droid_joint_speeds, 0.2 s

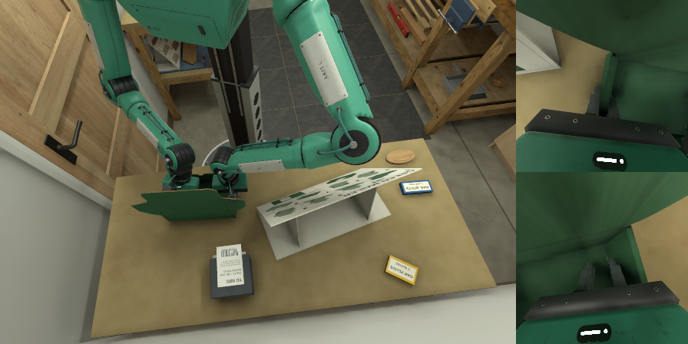R joints 17 9 -64 89 -9 -78 48, 479 27 25, 51 -3 -86, 26 -95 19, 28. L joints 47 42 -103 109 32 -68 107, 392 193 19, 16 6 -99, 37 -93 0, 9. Torso joints 925. Base. Camera 668 436 876, -42 -20 -89, -33 94 -6

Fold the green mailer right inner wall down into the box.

[0.00, 0.02, 0.01, 0.01, 0.01, 0.01, -0.01, 0.71, 0.00, 0.00, 0.00, 0.00, 0.00, 0.00, 0.00, 1.00, 0.000, 0.000, 0.000, 0.00]
